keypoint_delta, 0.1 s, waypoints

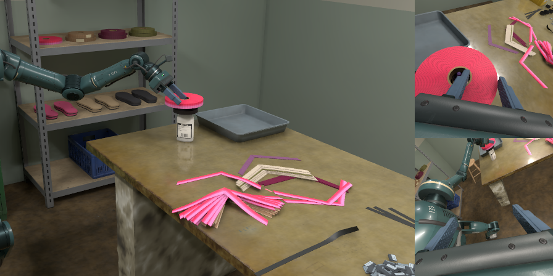R -801 298 1297, 54 55 64, 60 28 -75, 110. L -85 523 1768, 75 63 -19, -24 -1 -97, 56. Camera 705, 1 36 93, 100 -3 0

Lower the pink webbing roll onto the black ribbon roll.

R500500500 L504500501504500514498500487
